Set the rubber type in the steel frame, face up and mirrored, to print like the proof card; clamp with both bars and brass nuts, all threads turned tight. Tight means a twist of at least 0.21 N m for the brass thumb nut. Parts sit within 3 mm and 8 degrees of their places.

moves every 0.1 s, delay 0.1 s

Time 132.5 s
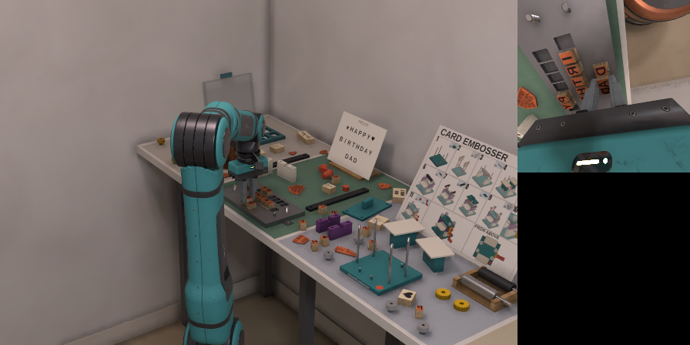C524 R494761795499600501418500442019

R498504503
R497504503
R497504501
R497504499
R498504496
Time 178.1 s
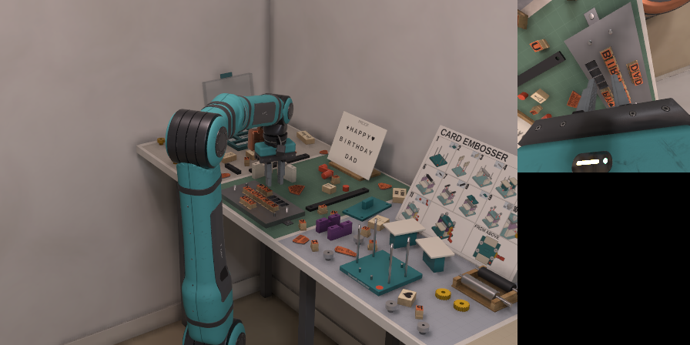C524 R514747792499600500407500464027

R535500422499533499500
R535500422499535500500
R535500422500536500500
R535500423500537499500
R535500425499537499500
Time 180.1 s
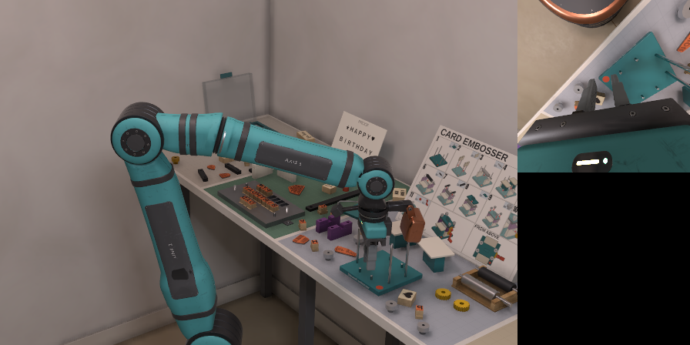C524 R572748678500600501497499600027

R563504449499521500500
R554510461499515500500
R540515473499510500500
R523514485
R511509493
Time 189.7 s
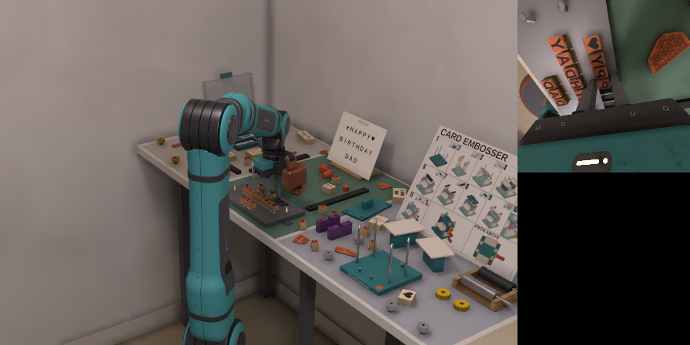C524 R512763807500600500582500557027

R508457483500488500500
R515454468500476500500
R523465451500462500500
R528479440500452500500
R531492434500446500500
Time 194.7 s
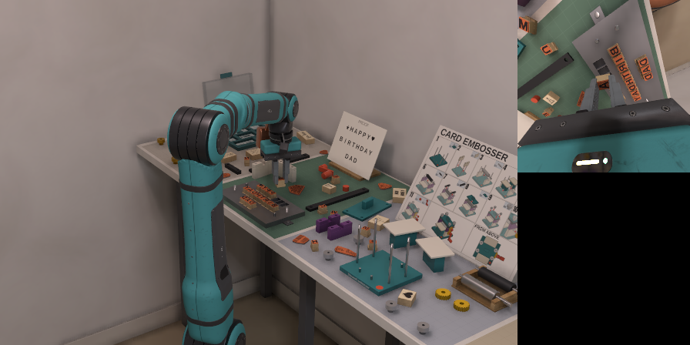C524 R517748798501600500408501462019

R496520506
hold
R499503500
hold
hold
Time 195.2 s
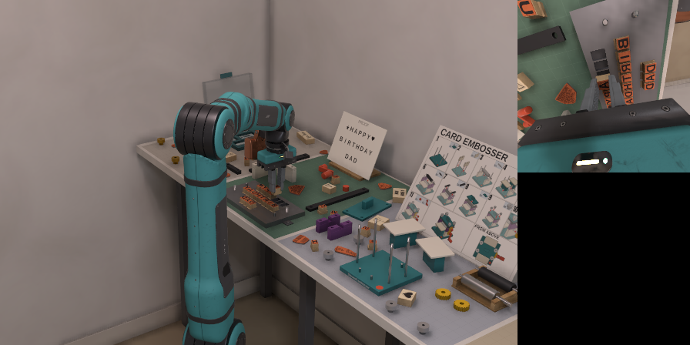C524 R515756803500600500418500443019

hold
R500506499
R500513499
R500516500
R499514499
R499512499
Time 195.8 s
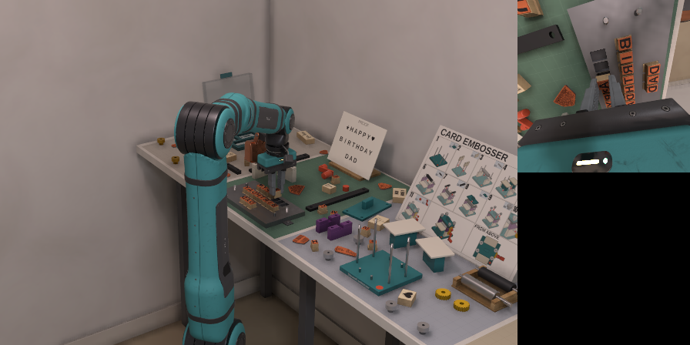C524 R515759803500600500418500443019

R499510499
hold
R500503499
hold
hold
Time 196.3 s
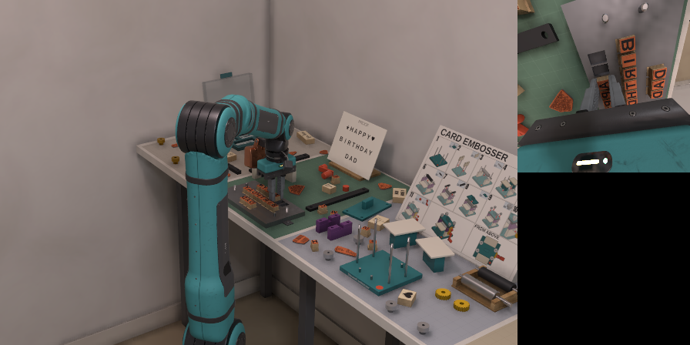C524 R515763803500600500418500443019

R500499499500500500510
R500499499500500500508
hold
hold
hold
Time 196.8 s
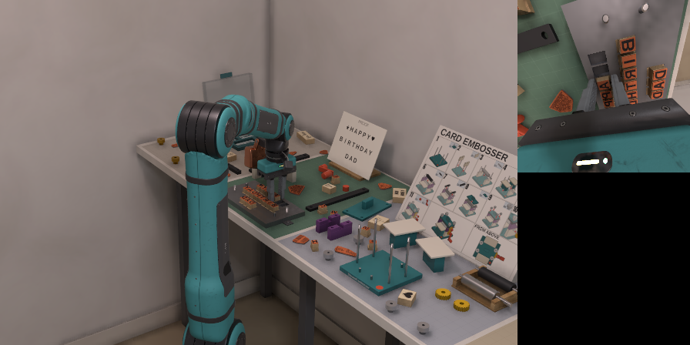C524 R515763803500600500418500443027

hold
R500485499
R501470495500499500500
R506457482500493500500
R512454466500486500500
R518466449500478500500
R523480438500472500500
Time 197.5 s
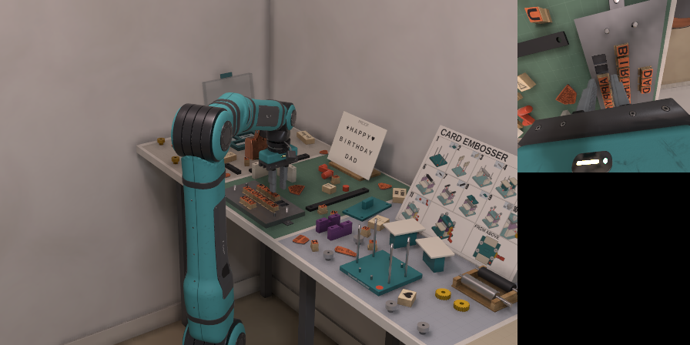C524 R516753799500600500422500438027

R525492431499467500500
R527497428499464499500
R527499427499462499500
R527499426500461499500
R526500426499462500500
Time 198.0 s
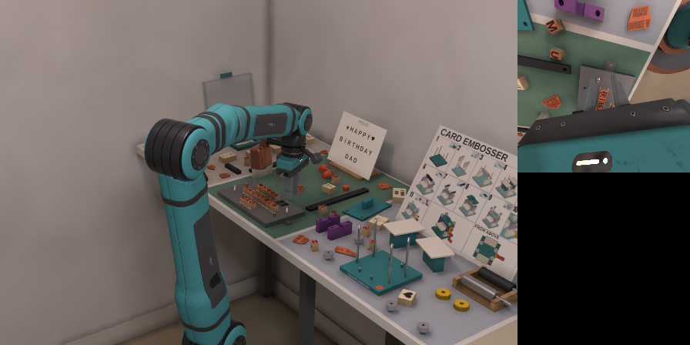C524 R526748772500600501456500410027

R526500427499464499500
R526503429499468499500
R524506434499472499500
R519511448499479499500
R512514464499486499500
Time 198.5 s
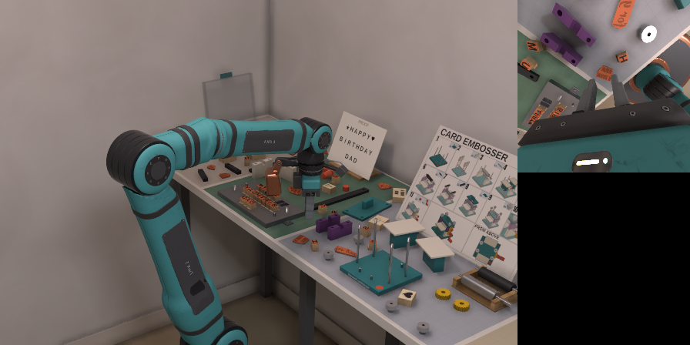C524 R537748744500600501504501400027

R507513480
hold
R501503496499499500500
hold
hold
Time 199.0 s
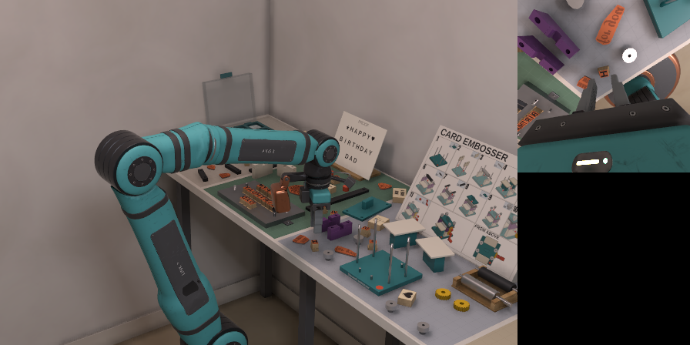C524 R540752735500600500516500401027

hold
hold
R500510500
R500521500
R500528500
R499527500
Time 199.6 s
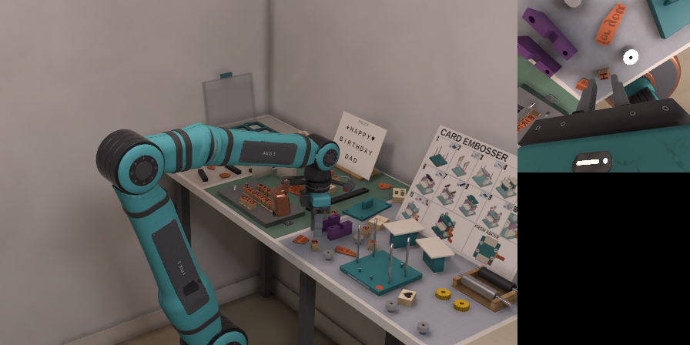C524 R541756735500600500516500401027

R499522499
R499517499
R499511499
hold
hold
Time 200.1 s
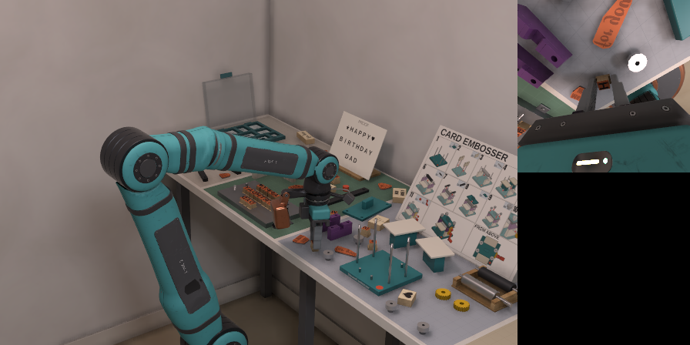C524 R540765735500600500516500401027

hold
hold
R500499499500500500473
hold
hold
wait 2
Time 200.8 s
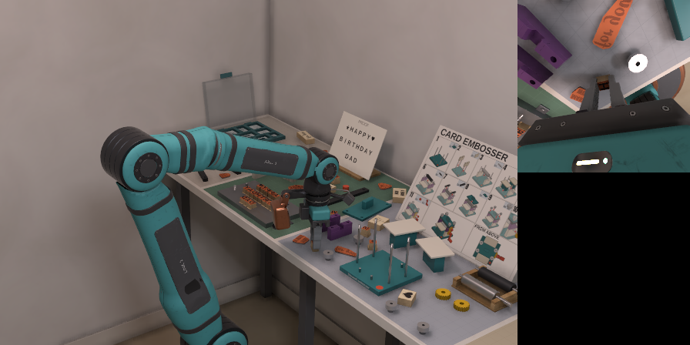C524 R541765735500600500516500401019

hold
R500483500
R499467502500501500500
R496450510500505500500
R491444522500511500500
R485454541500519500500
R479470557500526500500
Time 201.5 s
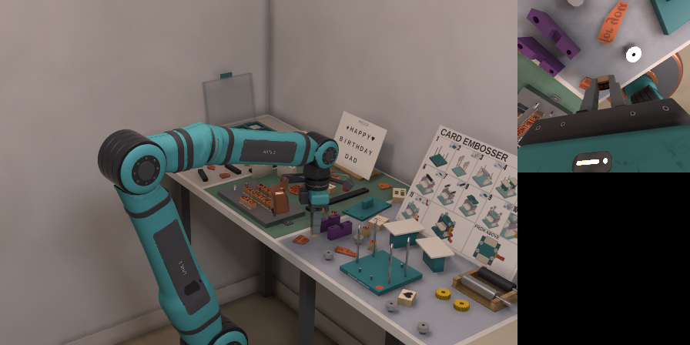C524 R540752738500600500511500401019

R475486568501533500500
R473494574501538500500
R472498576501541501500
R472500576501542501500
R472501576501541501500
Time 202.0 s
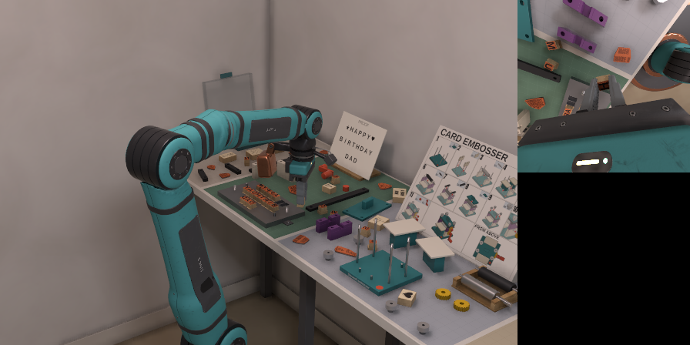C524 R531744763501600499467499406019

R472503575501539500500
R474513570501535500500
R477524561501529500500
R484531542501520500500
R490531524
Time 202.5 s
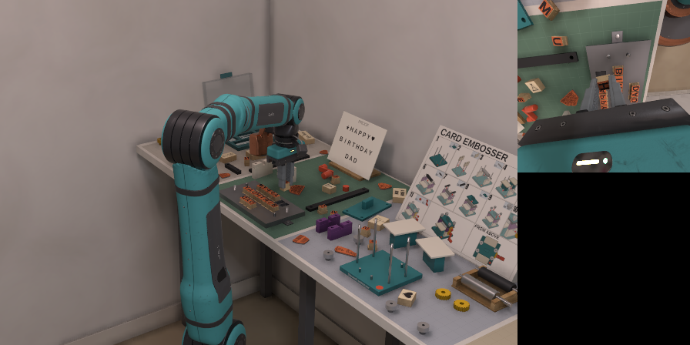C524 R520747792500600499424499435019

R495522510502505500500
hold
R499504500501501500500
hold
hold
